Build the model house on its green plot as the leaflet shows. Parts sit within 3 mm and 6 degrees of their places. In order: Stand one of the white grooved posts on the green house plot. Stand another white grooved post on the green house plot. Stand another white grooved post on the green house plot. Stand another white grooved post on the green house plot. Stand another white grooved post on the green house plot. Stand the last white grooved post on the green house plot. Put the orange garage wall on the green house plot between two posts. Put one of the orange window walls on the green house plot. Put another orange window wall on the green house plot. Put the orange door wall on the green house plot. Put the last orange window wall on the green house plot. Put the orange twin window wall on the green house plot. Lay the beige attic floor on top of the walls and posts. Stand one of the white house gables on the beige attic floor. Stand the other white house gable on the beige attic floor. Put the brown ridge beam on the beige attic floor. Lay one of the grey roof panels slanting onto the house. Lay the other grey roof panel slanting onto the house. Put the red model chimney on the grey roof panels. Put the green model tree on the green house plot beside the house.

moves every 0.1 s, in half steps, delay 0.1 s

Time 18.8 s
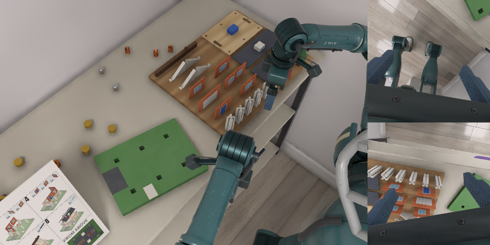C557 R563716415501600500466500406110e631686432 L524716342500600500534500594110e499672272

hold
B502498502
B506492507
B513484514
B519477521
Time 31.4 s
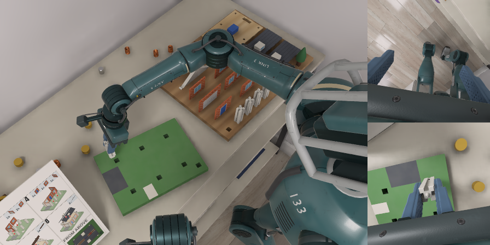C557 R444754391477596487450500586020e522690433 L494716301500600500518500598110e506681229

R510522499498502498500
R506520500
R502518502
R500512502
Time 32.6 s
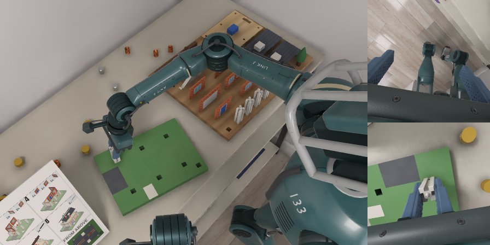C557 R447763391478597486450501587020e523694434 L494716301500600500518500598110e506681229

R500504500
R500508500
R500510500
R500508500500500500515
hold
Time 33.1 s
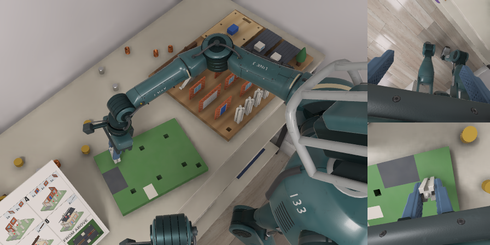C557 R447764391478597486450501587020e523695433 L494716301500600500518500598110e506681229

hold
hold
R500496500
R500482500
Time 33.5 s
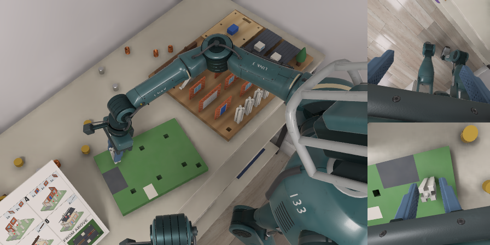C557 R447765391478597486450501587035e523695433 L494716301500600500518500598110e506681229

R502464500
R510436503502506498500
R523420510502512496500e518446519
R552432524501522492500e533446535
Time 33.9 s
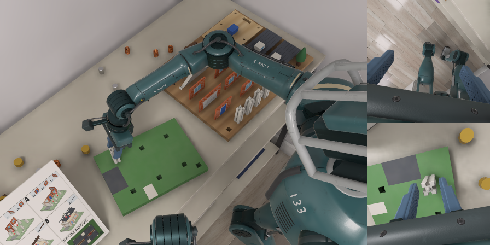C557 R448755392479597487453501588035e525688436 L493716301500600500518500598110e506681229

R583462533503532488500e546466550
R598484540503536486500e555478556
R602494540503536486500
R604500540501538486500
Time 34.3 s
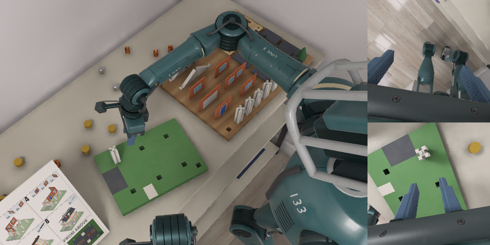C557 R465747399484599493473502596035e535682447 L494716301500600500518500598110e506681229

R606502540501538486500
R606502541501536486500
R604500540501536484500
R604500540499538484500
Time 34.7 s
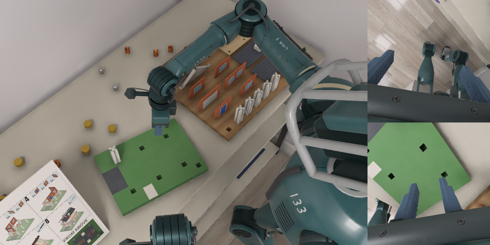C557 R484747406491600497497502600035e546681455 L494717301500600500518500598110e506681229

R606502540499538484500e579506538
R608502539499538486500e587510535
R605500538497536486500e593514531
R605500538495536484500
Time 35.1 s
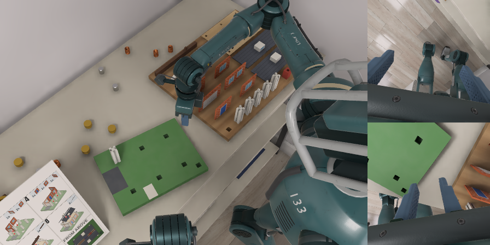C557 R506747415500600498524502597035e563683463 L494716301500600500518500598110e506681229

R603500538495538484500
R605500538495538484500
R603500538495536486500
R599506536493536487500
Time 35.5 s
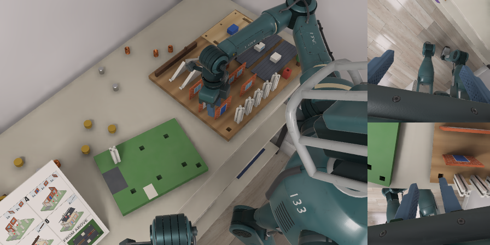C557 R527747422509599493549502587035e585689467 L494716301500600500518500598110e506681229

R591514533493534487500
R566522523495526490500
R539526513500514494500
R516518505500506496500
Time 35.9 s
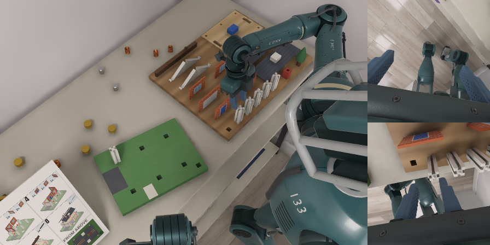C557 R545749429514598486568501573035e606697465 L494716301500600500518500598110e506681229

hold
hold
hold
R500518500
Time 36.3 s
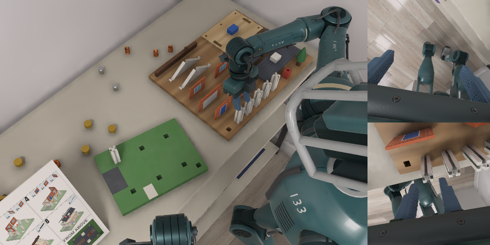C557 R547751429516598485570500572035e609698464 L494716301500600500518500598110e506681229

R500536500
R500554500
R500560500
R500546500
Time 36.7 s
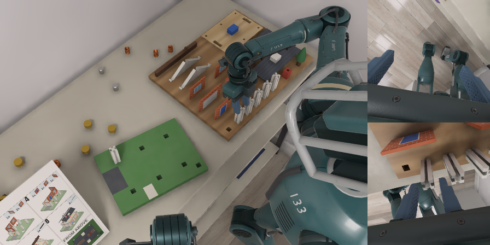C557 R547759429516598485570500572035e608697465 L494716301500600500518500598110e506681229

R500524500
hold
hold
hold
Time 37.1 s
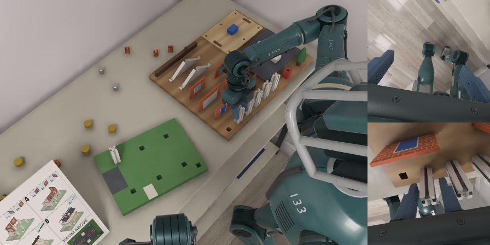C557 R547764429516598485570500572035e607697465 L494716301500600500518500598110e506681229

R500500500500500500466
hold
hold
hold
hold
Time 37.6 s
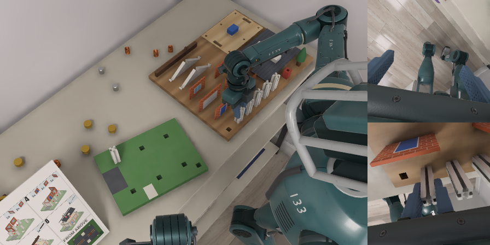C557 R547764429515598485570500572020e607697465 L494716301500600500518500598110e506681229

hold
R500490500e504508498
R500474500
R487460493500502500500
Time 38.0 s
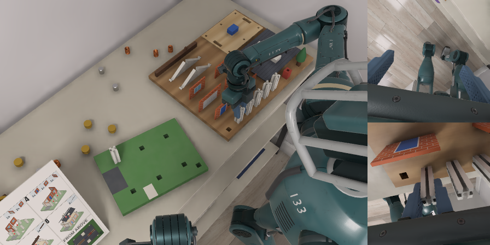C557 R547764429515598485570500572020e607698465 L493716301500600500518500598110e506681229

R468452477500504500500
R442458457500504500500
R421476442500506500500
R408490433500508500500
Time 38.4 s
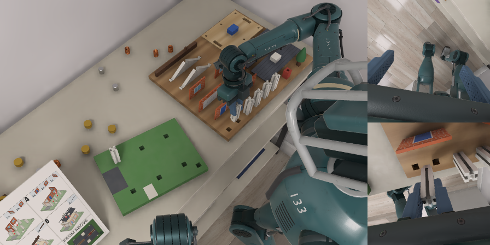C557 R541755424515598485571500570020e599695466 L494716301500600500518500598110e506681229

R406498429498510500500
R406500427498510502500e370462481
R404500430498508502500
R404498430500508502500
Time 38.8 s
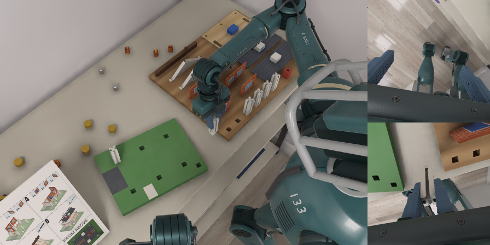C557 R522754410515598484576499565020e571686465 L494717301500600500518500598110e506681229

R406500429498510502500
R406500429498510502500
R404500432500508502500
R404500430500508500500e408490431
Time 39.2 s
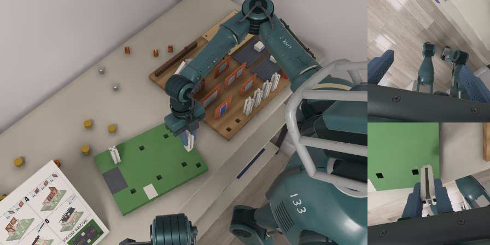C557 R500754394514598483580499560020e542682452 L494716301500600500518500598110e506681229

R406500429498508502500
R406498431500510502500
R406500431500510502500
R408504433500508502500
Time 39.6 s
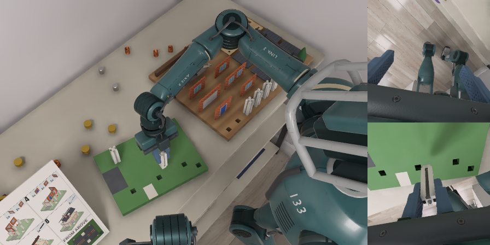C557 R483753381513598482583499556020e529682440 L494716301500600500518500598110e506681229

R410510435498508502500
R425516448500508502500
R453526468
R477524486500502500500
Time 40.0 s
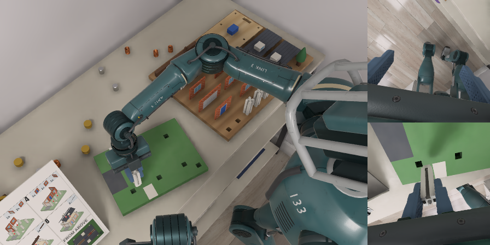C557 R464756366512598481587499550020e515687419 L493716301500600500518500598110e506681229

hold
hold
R500500502500500502500
hold
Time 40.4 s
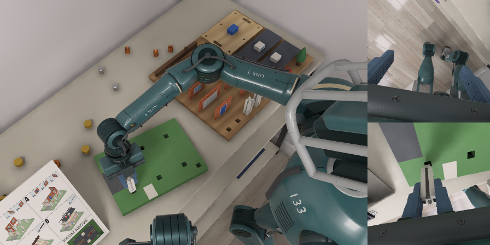C557 R462758365512598481587499550020e515688418 L494716301500600500518500598110e506681229

hold
R502506502
R504512504
R502512504
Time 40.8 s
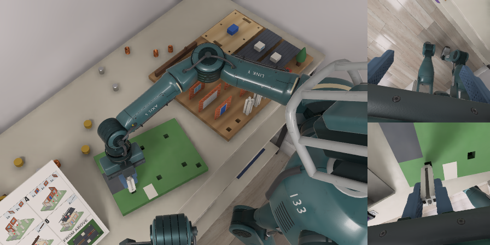C557 R462759365511598481587500550020e515688419 L494716301500600500518500598110e506681229

R500508502
R500508500
R500508500
R500510500
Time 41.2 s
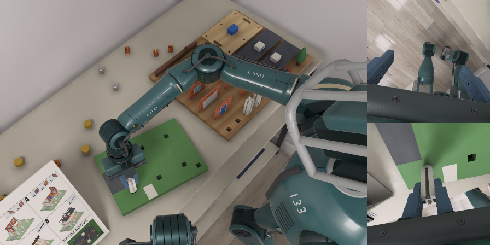C557 R463761366511598481587500550020e515690419 L494716301500600500518500598110e506681229

R500512500
hold
hold
hold
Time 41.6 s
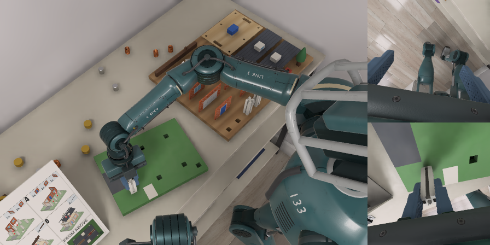C557 R463763366511598481587500550020e515691419 L494716301500600500518500598110e506681229

R500504500
R500508500
R500510500
R500506500500500500515
hold
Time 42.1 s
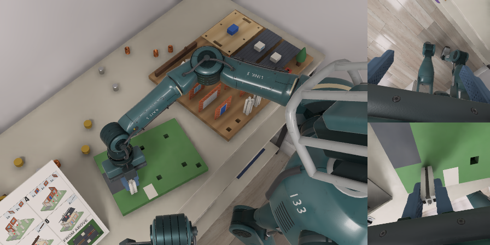C557 R463764366511598481587500550020e515691419 L494716301500600500518500598110e506681229

R500502500
hold
R500498500
R500484500
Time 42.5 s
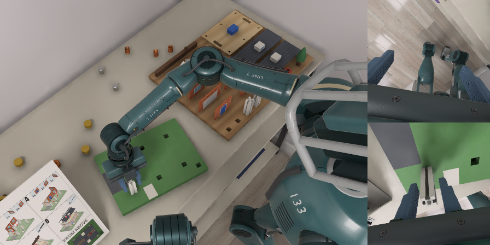C557 R463765366511598481587500550035e515692419 L494716301500600500518500598110e506681229

R500464500
R502436504
R513418511500498500500
R538426529500496500500
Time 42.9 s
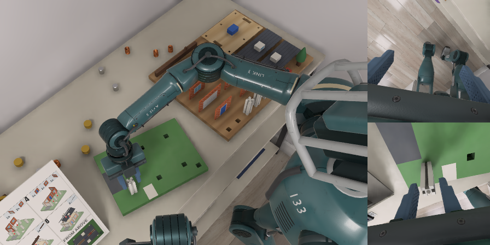C557 R463758366511598481587500550035e516688420 L494717301500600500518500598110e506681229

R564450549500494498500
R579476564500492498500
R586492567500492500500
R588502567500492500500
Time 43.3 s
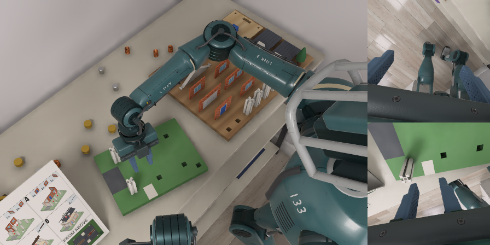C557 R476746377511598482584500554035e527680438 L494716301500600500518500598110e506681229

R588504567500492498500e572490572
R588504567500492498500e578498570
R588504567500494498500e584504565
R588506569500494498500e589510561
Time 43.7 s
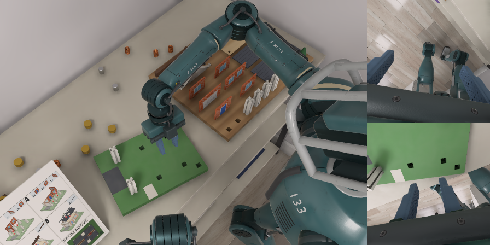C557 R492746389512598482582500558035e539679449 L494716301500600500518500598110e506681229

R588504569502492498500
R588504567502492498500
R588504567500492498500
R588504569500492498500
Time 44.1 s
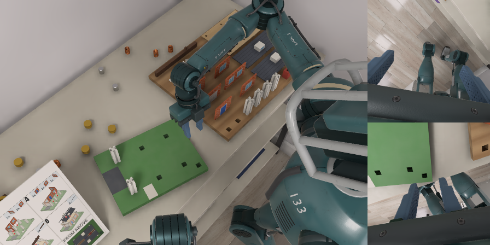C557 R513747405513598483578500562035e565683463 L494716301500600500518500598110e506681229

R588502569500492500500
R588502567502494500500
R588504567502494498500
R588504569502492498500
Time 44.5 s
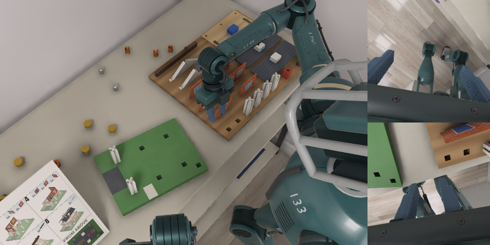C557 R531747419514598484575501566035e590691467 L494716301500600500518500598110e506681229

R588504569500492498500
R586506567500492498500e616552470
R579510562500494498500
R558516545502494498500
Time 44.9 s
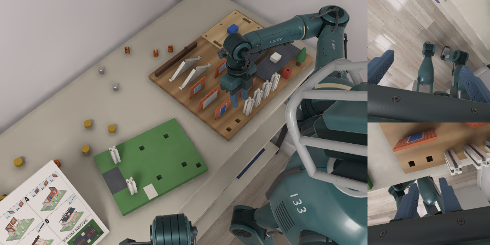C557 R547748431515598484572501570035e610699464 L494716301500600500518500598110e506681229

R536518527
R515512513
R504504506500500500500
hold
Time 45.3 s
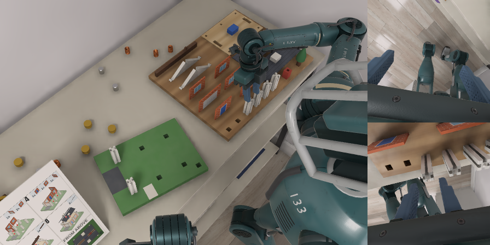C557 R556751438516598485570500572035e621704459 L494716301500600500518500598110e506681229

hold
R498516500
R498536500
R500554500
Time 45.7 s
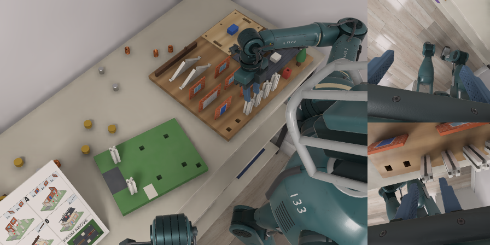C557 R556754438515598485570500571035e621703459 L494716301500600500518500598110e506681229

R500558500e498502500
R500544500
R498524500
hold
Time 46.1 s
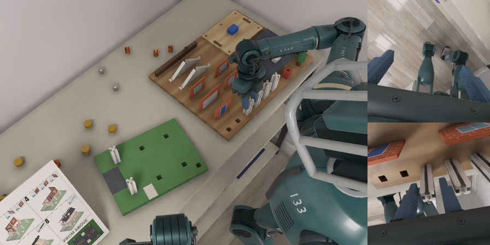C557 R555763438516598485570500571035e620703459 L494716301500600500518500598110e506681229

R500502500
hold
R500500500500500500466
hold
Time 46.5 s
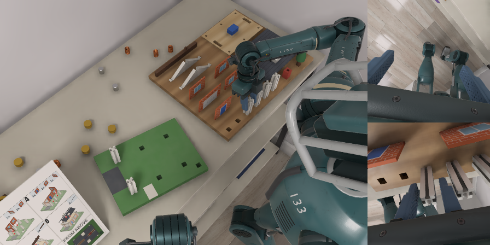C557 R555764438515598485570500571035e620703459 L494716301500600500518500598110e506681229

hold
hold
hold
hold
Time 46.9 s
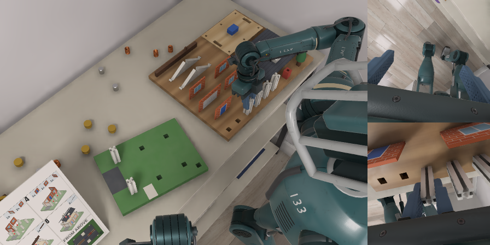C557 R555764437515598484570500571020e620703459 L494716301500600500518500598110e506681229

R500492500
R500478500
R498456500
R496432498
R483418493500502500500
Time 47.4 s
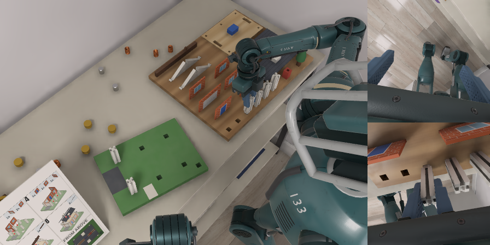C557 R555760438515598485570500571020e620703459 L494716301500600500518500598110e506681229

R465412485500504500500
R440424477500506500500
R419448469500506500500
R405472462498508500500
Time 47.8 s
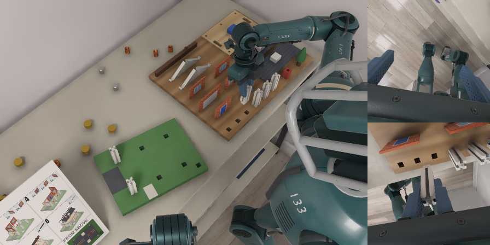C557 R549743435515598485572500570020e612699463 L494716301500600500518500598110e506681229

R398486460498508500500
R398496460500508502500
R398502460500510502500e389456497
R398508460500510502500e393458489
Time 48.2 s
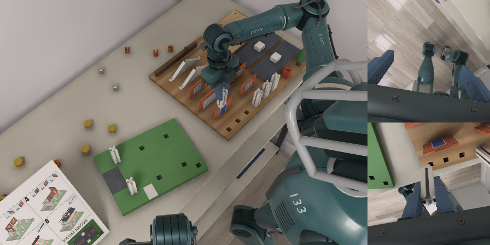C557 R526739426514598484576500565020e582687467 L494716301500600500518500598110e506681229

R397510462500508502500e394464481
R399516462500508502500e395474472
R401522462500510502500
R403526462500510502500
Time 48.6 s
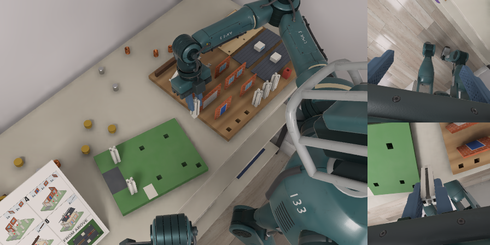C557 R504741418513598483580499560020e560681462 L494717301500600500518500598110e506681229

R403530462500508502500
R403534464500508500500
R403536466500508500500
R407540467500508502500
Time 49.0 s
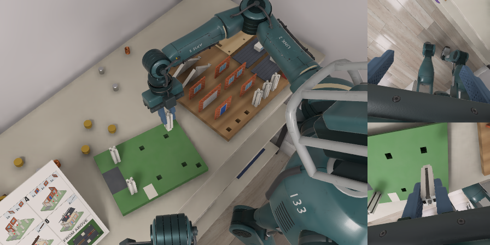C557 R484747409513597482584499555020e541682451 L494716301500600500518500598110e506681229

R411544469500508502500
R432546475500508502500
R459540487
R482528497
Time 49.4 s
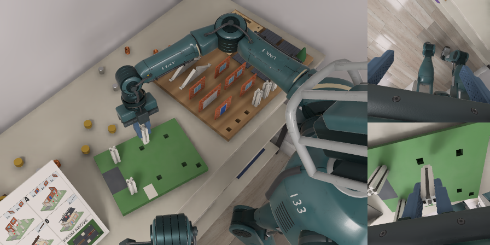C557 R469755403512597481586499551020e530687442 L493717301500600500518500598110e506681229

R494514502 L502500500
hold
hold
hold
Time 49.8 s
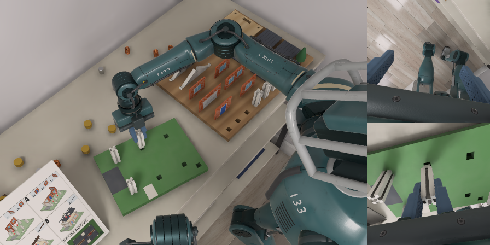C557 R467759403511598481587500550020e528689440 L494717300500600500518500598110e506681229

R500504500
R500510500
R500512500
R500508502
R500506500
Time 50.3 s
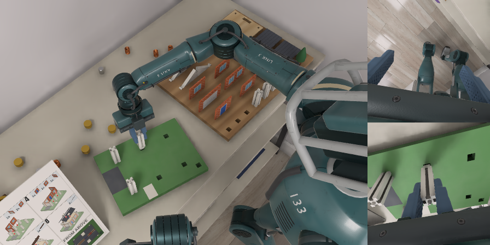C557 R467760403511598481587500550020e528690440 L494717300500600500518500598110e506681229

R500508500
R500510500
R500512502
hold
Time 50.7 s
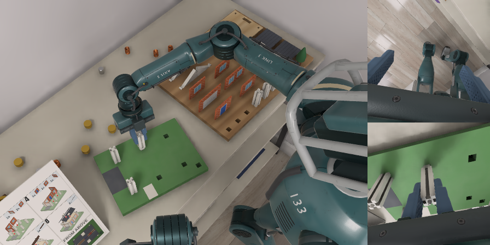C557 R467761403511598481587500550020e528690440 L494716300500600500518500598110e506681229

hold
R500500500
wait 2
R500504500
R500508500
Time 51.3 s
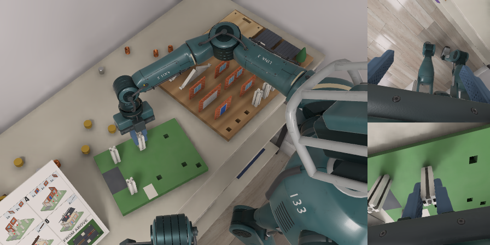C557 R467763403511598481587500550020e528691440 L494717300500600500518500598110e506681229

R500510500
R500508500500500500515
hold
hold
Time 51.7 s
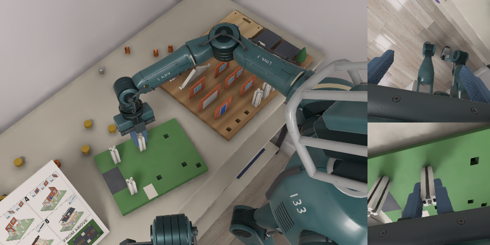C557 R467764403511598481587500550023e528691440 L494717300500600500518500598110e506681229

hold
R500496500
R500484500e498484498
R500466500
